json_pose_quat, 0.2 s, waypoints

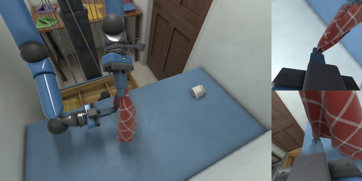R 561 25 908, 0 99 -17, 97 -4 -24, 2. L 620 56 1092, 79 -19 -59, -23 80 -56, 2. Base. Camera 868 -17 1444, -55 27 -79, 41 91 2
{"right": {"position": [0.561, 0.025, 0.908], "rotation": [0.507, -0.603, -0.472, -0.396], "gripper": 0.002}, "left": {"position": [0.620, 0.056, 1.092], "rotation": [0.400, -0.234, 0.859, -0.217], "gripper": 0.002}, "base": [0.000, 0.000, 0.000]}

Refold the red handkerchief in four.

{"right": {"position": [0.558, 0.007, 0.913], "rotation": [0.459, -0.623, -0.500, -0.390], "gripper": 0.000}, "left": {"position": [0.616, 0.054, 1.091], "rotation": [0.389, -0.270, 0.854, -0.217], "gripper": 0.000}}
